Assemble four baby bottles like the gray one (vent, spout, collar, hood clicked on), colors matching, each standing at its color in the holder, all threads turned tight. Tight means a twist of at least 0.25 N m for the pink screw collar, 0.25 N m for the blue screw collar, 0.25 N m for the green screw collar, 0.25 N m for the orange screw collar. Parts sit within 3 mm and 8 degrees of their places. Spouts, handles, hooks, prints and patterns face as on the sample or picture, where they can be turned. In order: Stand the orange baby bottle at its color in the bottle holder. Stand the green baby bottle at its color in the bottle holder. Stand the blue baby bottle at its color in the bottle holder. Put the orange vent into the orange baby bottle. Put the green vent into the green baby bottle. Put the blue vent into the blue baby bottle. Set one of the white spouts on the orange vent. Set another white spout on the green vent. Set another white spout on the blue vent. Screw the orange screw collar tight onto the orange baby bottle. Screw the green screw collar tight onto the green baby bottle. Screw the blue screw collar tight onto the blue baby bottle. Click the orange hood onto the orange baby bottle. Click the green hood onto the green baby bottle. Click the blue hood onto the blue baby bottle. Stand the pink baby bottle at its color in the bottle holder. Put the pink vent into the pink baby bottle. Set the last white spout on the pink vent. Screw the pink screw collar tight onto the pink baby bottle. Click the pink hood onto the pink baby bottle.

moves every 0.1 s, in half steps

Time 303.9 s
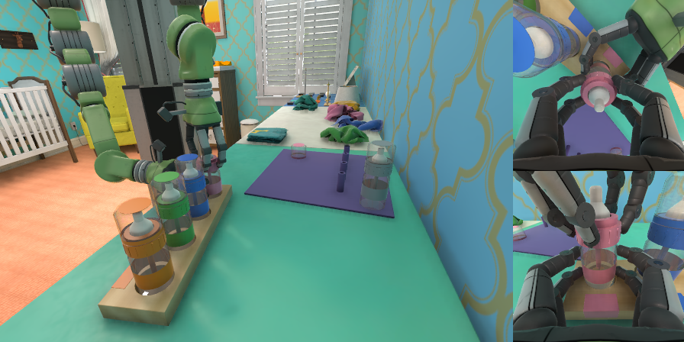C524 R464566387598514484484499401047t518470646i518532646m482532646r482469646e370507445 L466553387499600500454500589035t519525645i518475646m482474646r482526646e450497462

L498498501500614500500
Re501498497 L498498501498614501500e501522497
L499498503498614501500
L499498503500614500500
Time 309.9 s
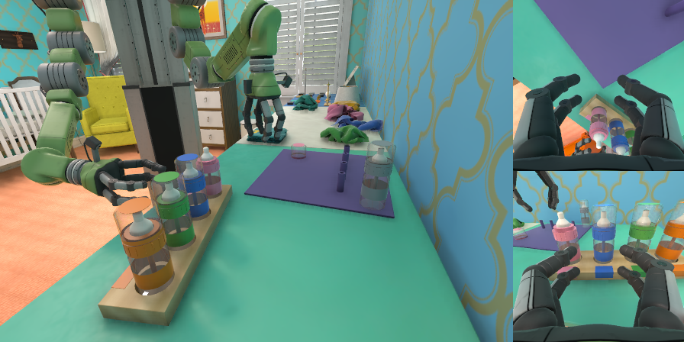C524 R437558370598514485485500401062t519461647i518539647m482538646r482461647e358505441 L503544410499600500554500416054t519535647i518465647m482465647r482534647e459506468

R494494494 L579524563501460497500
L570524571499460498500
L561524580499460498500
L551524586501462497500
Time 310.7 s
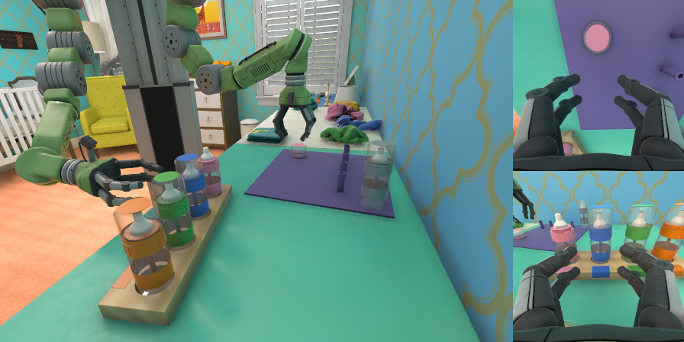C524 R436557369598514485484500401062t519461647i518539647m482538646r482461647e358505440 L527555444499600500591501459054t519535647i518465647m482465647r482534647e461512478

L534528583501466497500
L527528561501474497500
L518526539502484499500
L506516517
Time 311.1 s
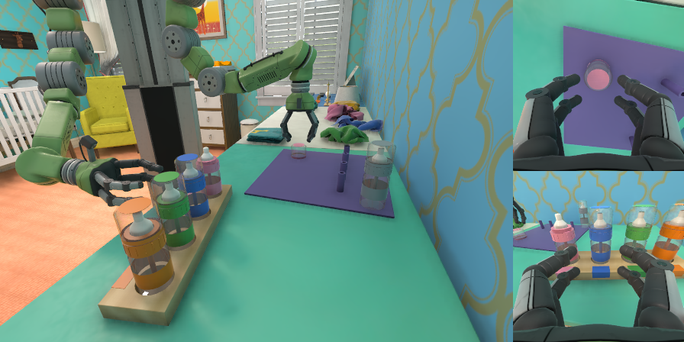C524 R436557369598514485484500401062t519461647i518539647m482538646r482461647e358505440 L533561457500600500597500477054t519535647i518465647m482465647r482534647e462514481

hold
L498498501499500498500
hold
hold
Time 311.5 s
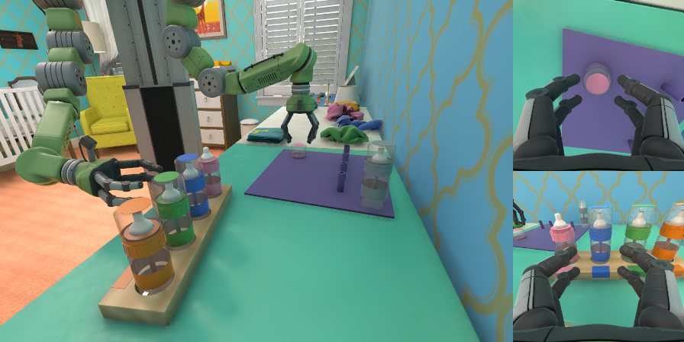C524 R436557369598514485484500401062t519461647i518539647m482538646r482461647e358505440 L534562458500600500598500478054t519535647i518465647m482465647r482534647e461514481

L497514502
L496528500
L496534500502498499500
L498532501t500497500i500503500m500503500r500497500
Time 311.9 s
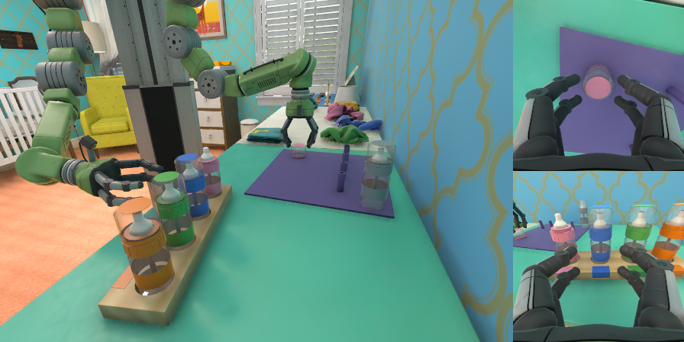C524 R436557369598514485484500401062t519461647i518539647m482538646r482461647e358505440 L533566458500600500598500478054t519535647i518465647m482465647r482534647e460515481

L498526501500500500500t500495500i500505500m500505500r500495500
L499520503t500495500i500505500m500505500r500495500
L497510502t500495500i500505500m500505500r500494500
L498502501t500495500i500505500m500505500r500494500
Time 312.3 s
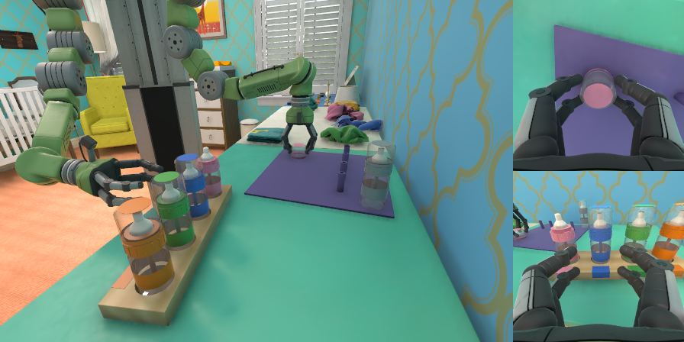C524 R436557369598514485484500401062t519461647i518539647m482538646r482461647e358505440 L533572458500600500598500479044t519530647i518470647m482470647r482529647e460516481

Lt500495500i500505500m500506500r500494500
Lt500499500i500501500m500506500r500494500
Lt500493498i500510497m500510497r500490497
Lt500480493i500529489m500528489r500472489
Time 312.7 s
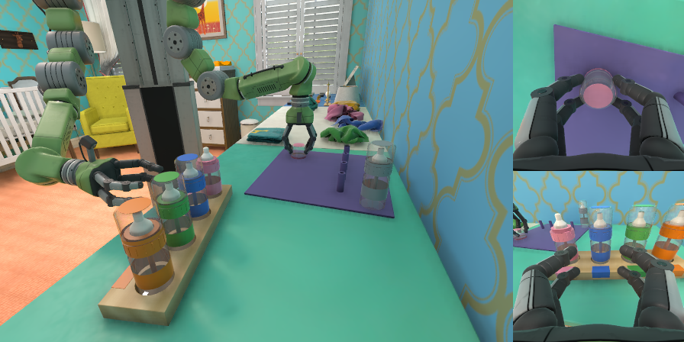C524 R436557369598514485484500401062t519461647i518539647m482538646r482461647e358505440 L533572458500600500598500479039t519527647i518472647m482474647r482526647e460516481

Lt500474489i500536484m500535484r500465483
Lt500476490i500534485r500466484
Li500534486m500533486
hold
L497496502
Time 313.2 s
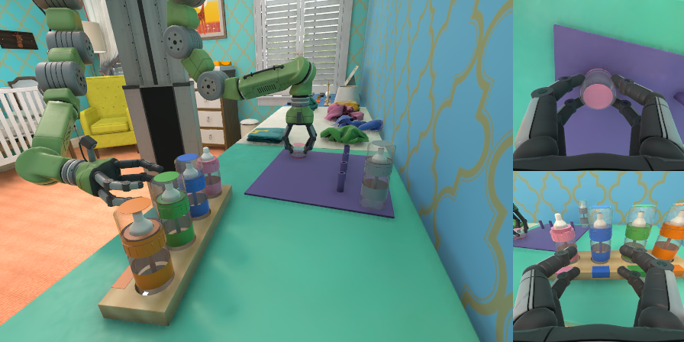C524 R436557369598514485484500401062t519461647i518539647m482538646r482461647e358505440 L533572458500600500598500479035t520525646i518473646m482475646r482524646e460516481

L493478497
L486456490
L468444466
L451446443t499476491i500536484m500535484r500465484
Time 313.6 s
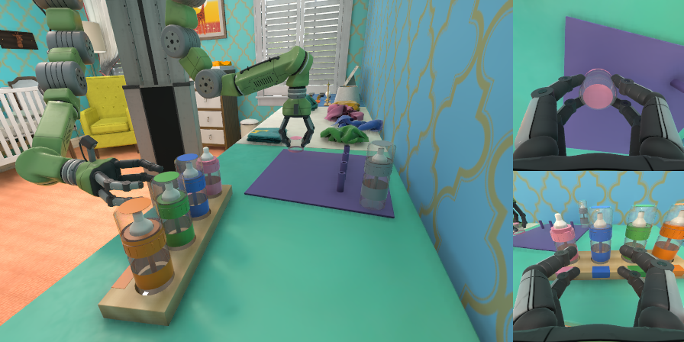C524 R436557369598514485484500401062t519461647i518539647m482538646r482461647e358505440 L529563453500600500598500479035t520525646i518473646m482475646r482524646e459515481

L447454425t499473489i500540481m500539481r500461481
L452460414t499470486i500544477m500543477r500458477
L462462405t499469485i500546475m500544475r500456475
L472462401
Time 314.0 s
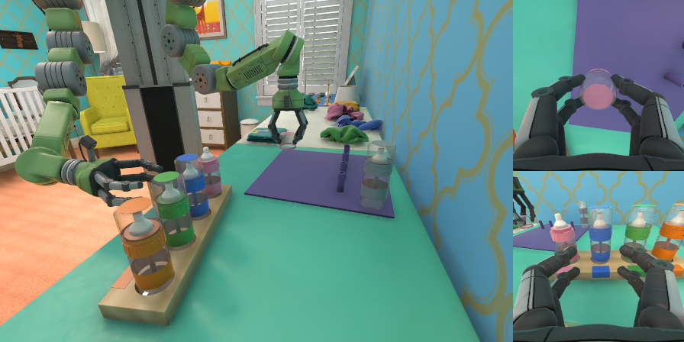C524 R436557369598514485484500401062t519461647i518539647m482538646r482461647e358505440 L520555434501600501598500479035t520524646i518474646m482475646r482524646e458511478

L467462405
L454462411
L436462423
L422462431
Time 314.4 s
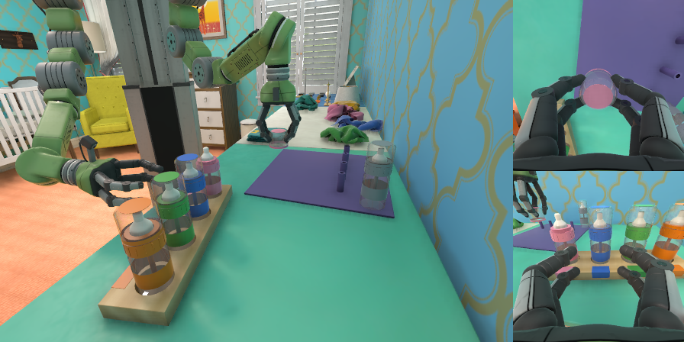C524 R436557369598514485484500401062t519461647i518539647m482538646r482461647e358505441 L510547416501600501598500479035t520524645i518474646m482475646r482524646e460506471

L416462440
L415462443
L412462445
L410462446
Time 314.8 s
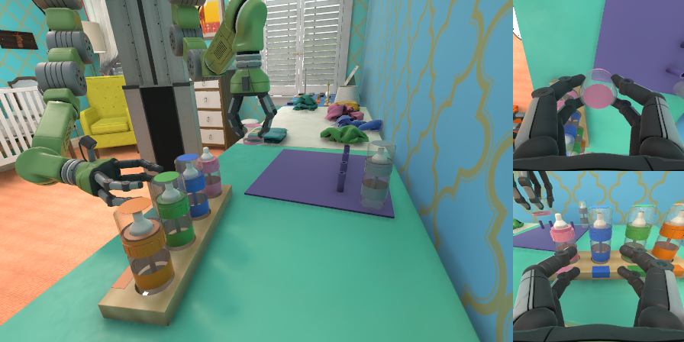C524 R436557369598514485484500401062t519461647i518539647m482538646r482461647e358505441 L494540405501600501598499479035t520524645i518474646m482475646r482524646e456500468

Re501502497 L410464446e484456482
L410466446
L411472448
L418478451
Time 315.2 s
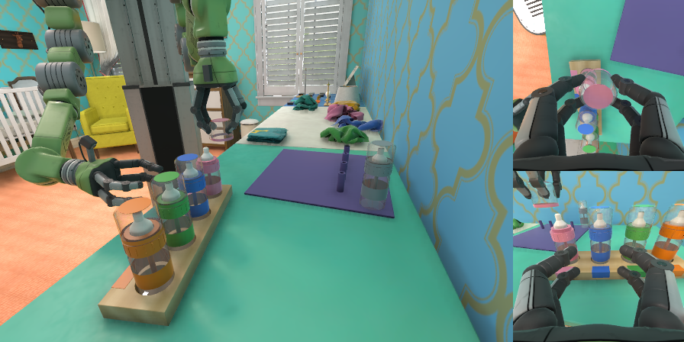C524 R436557369598514485484500401062t519461647i518539647m482538646r482461647e358505441 L473533392501600501598500479035t520524645i518474646m482475646r482524646e452492464

L436488463
L457494473
L478498488
Lt498469486i501545476m501544476r501456475
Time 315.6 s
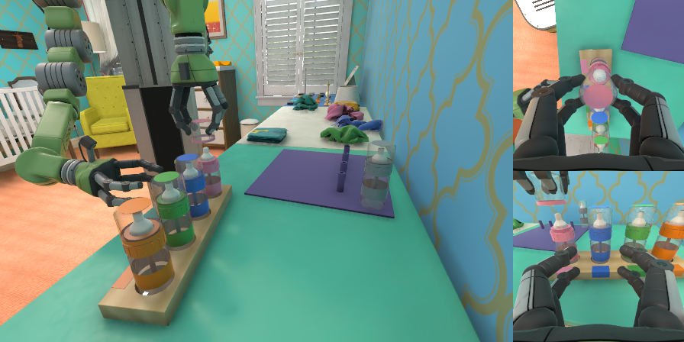C524 R436557369598514485484500401062t519461647i518539647m482538646r482461647e358505441 L465532387500600501598500479035t520524645i518474646m482475646r482524646e451490460

hold
L499498503
Li501545475m501544475r501456475
Li501545475m501544475r501456475
Li501545475m501544475r501456475
Li501545476m501544476r501456475
Li501545476m501544476r501456475
Li501545476m501544476r501456475
L498500501i501545476m501544476r501456475
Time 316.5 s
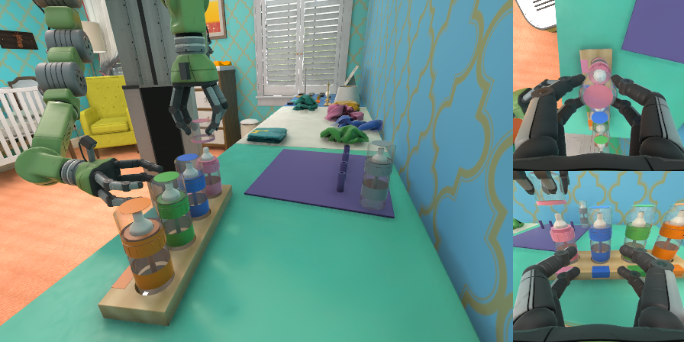C524 R436557369598514485484500401062t519461647i518539647m482538646r482461647e358505441 L465532387500600500598500479035t519524646i518474646m482475646r482524646e451490460

L502504499i501545476m501544476r501456475
L504510495i501545476m501544476r501456475
L504516500494500502500i501545476m501544476r501456475
L503520508486500504500i501545476m501544476r501456475
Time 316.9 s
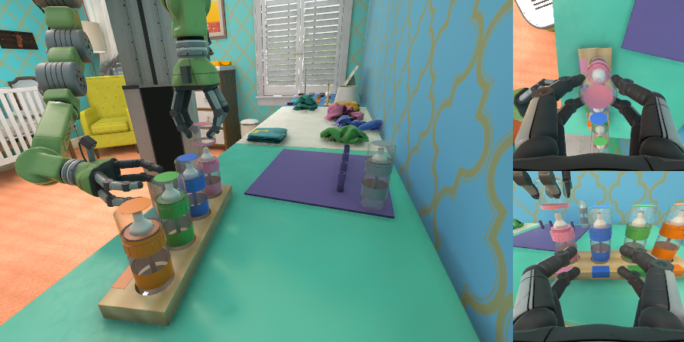C524 R436557369598514485484500401062t519461647i518539647m482538646r482461647e358505441 L466534386500600499598500479035t519524646i518474646m482475646r482524646e451492460

L503524515479500504500i501545476m501544476r501456475
L501528516476500504500i501545476m501544476r501456475
L501526513479500504500i501545476m501544476r501456475
L502520511483500504500i502545476m502544476r502456475
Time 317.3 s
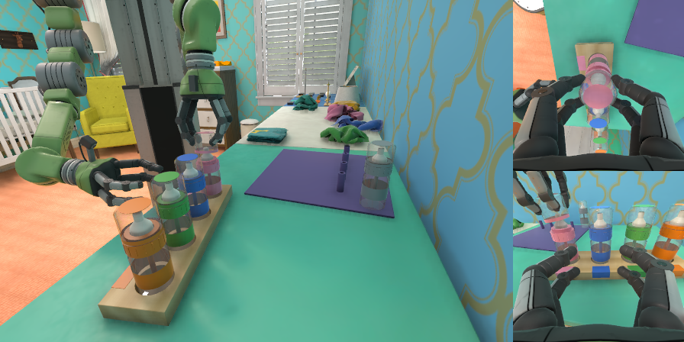C524 R436557369598514485484500401062t519461647i518539647m482538646r482461647e358505441 L466539388497599486598500479035t519524646i518474646m482475646r482524646e450500470

L500516504i502545476m502544476r502456475
L498514501i502545476m502544476r502456475
L498508497i502545476m502544476r502456475
L497502495i502545476m502544476r502456475
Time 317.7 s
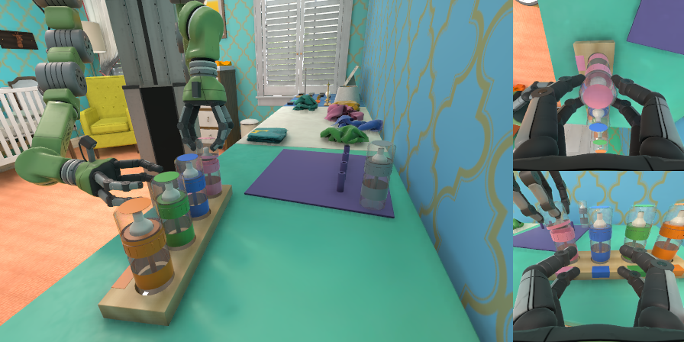C524 R436557369598514485484500401062t519461647i518539647m482538646r482461647e358505441 L467543389495598481598500478035t519524646i518474646m482475646r482524646e449502472

L497500495i502545476m502544476r502456475
L497500495i502545476m502544476r502456475
L497502495508500497500i502545476m502544476r502456475
L497504495518500495500i502545476m502544476r502456475
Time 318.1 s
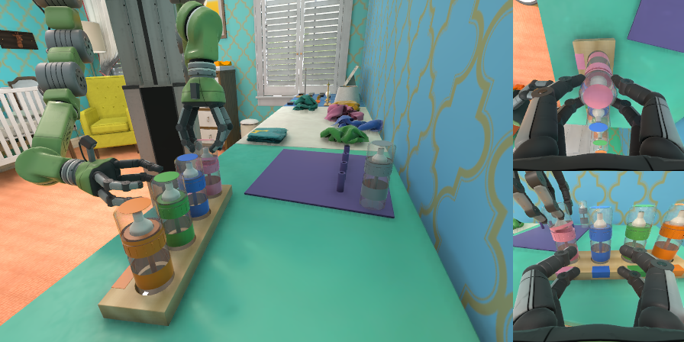C524 R436557369598514485484500401062t519461647i518539647m482538646r482461647e358505441 L466543387496598483598500479035t519524646i518474646m482475646r482524646e449502470

L498506494527500494500i502545476m502544476r502456475
L498506494527500494500i502545476m502544476r502456475
L498502497518500495500i502545476m502544476r502456475
Li502545476m502544476r502456475
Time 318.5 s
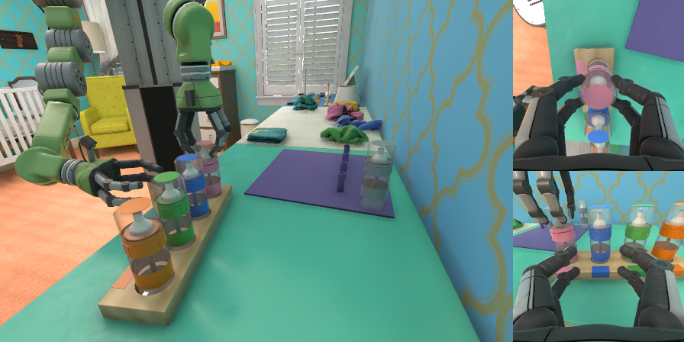C524 R436557369598514485484500401062t519461647i518539647m482538646r482461647e358505441 L466545386500600500598500479035t519524646i518474646m482475646r482524646e451497461

Li502545476m502544476r502456475
Li502545476m502544476r502456475
L499502503i502545476m502544476r502456475
L498508501i502545476m502544476r502456475
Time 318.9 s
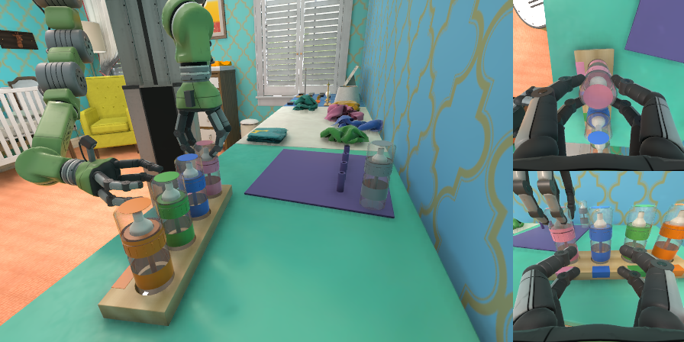C524 R436557369598514485484500401062t519461647i518539647m482538646r482461647e358505441 L466545386500600500598500479035t519524646i518474646m482475646r482524646e451497461

L498516501i502545476m502544476r502456475
L499524503i502545475m502544475r502456475
L499532503i502545476m502544475r502456475
L499538503
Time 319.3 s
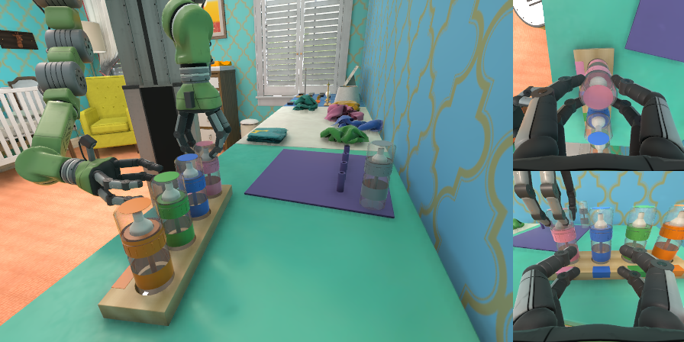C524 R436557370598514485484500401062t519461647i518539647m482538646r482461647e358505440 L466545386500600499598499479035t519524645i518474645m482475645r482524646e451497460

L500542504
L500544504
hold
hold
L500528504
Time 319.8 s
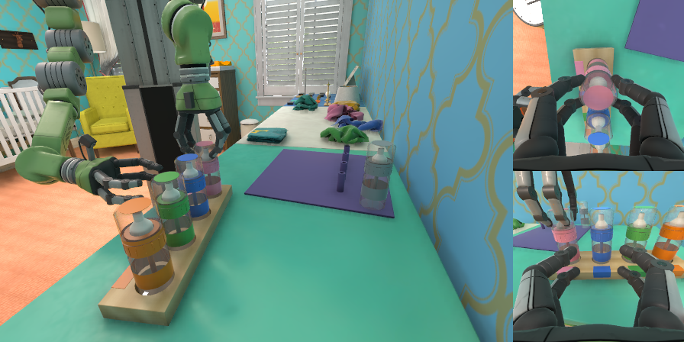C524 R436557370598513485484499401062t519461647i518539647m482538646r482461647e358505440 L466546386501600498598499479035t519524645i518474645m482476645r482524645e451498460

L500512504
L501498502
L499486503
L499484506
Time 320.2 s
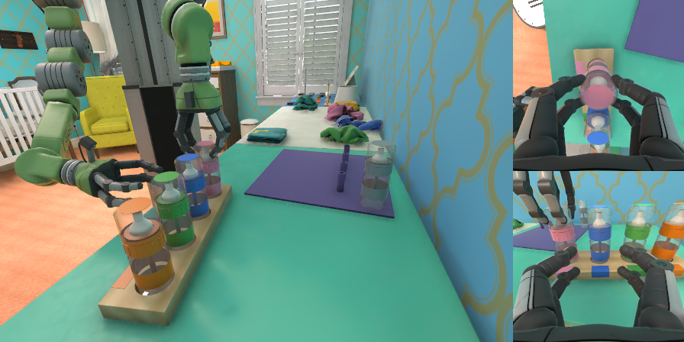C524 R436557369598514485484500401062t519461647i518539647m482538646r482461647e358505440 L466545386500600501598500479035t519525646i518474645m482476645r482524646e451497460

L499488506
hold
hold
hold
